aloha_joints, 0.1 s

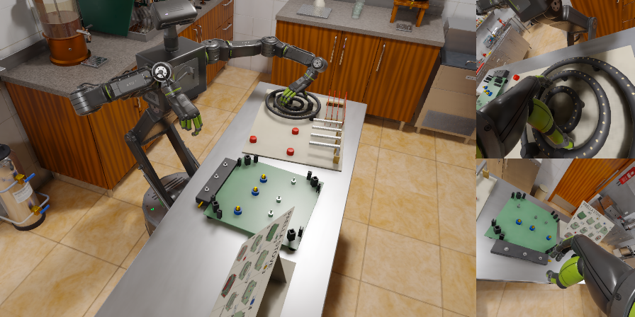R joints 131 67 -99 115 89 -84 48, 440 -287 1166, 0 0 -100, 100 0 0, 28, tips 16 25 124, 24 69 125, 7 69 125, -10 41 66, -22 39 60. L joints 87 63 -88 63 122 -107 -117, 428 436 955, 0 0 -100, 51 86 0, 96, tips 15 23 118, 21 -116 118, 4 -117 120, -13 -117 116, -28 -113 95. Torso joints 410. Base. Camera 1246 -993 1948, -48 58 -65, 76 65 3
[1.513, 1.107, -1.539, 1.096, 2.122, -1.862, -2.044, 1.00, 0.015, 0.023, 0.118, 0.021, -0.116, 0.118, 0.004, -0.117, 0.120, -0.013, -0.117, 0.116, -0.028, -0.113, 0.095, 2.288, 1.177, -1.733, 2.011, 1.553, -1.474, 0.837, 0.29, 0.016, 0.025, 0.124, 0.024, 0.069, 0.125, 0.007, 0.069, 0.125, -0.010, 0.041, 0.066, -0.022, 0.039, 0.060, 0.410, 0.000, 0.000, 0.000]

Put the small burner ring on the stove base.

[1.500, 1.106, -1.539, 1.096, 2.121, -1.849, -2.050, 1.00, 0.016, 0.023, 0.118, 0.021, -0.116, 0.117, 0.004, -0.117, 0.119, -0.013, -0.117, 0.115, -0.028, -0.113, 0.095, 2.288, 1.177, -1.733, 2.011, 1.553, -1.474, 0.837, 0.29, 0.016, 0.025, 0.124, 0.024, 0.069, 0.125, 0.006, 0.069, 0.125, -0.010, 0.041, 0.066, -0.021, 0.039, 0.060, 0.410, 0.000, 0.000, 0.000]
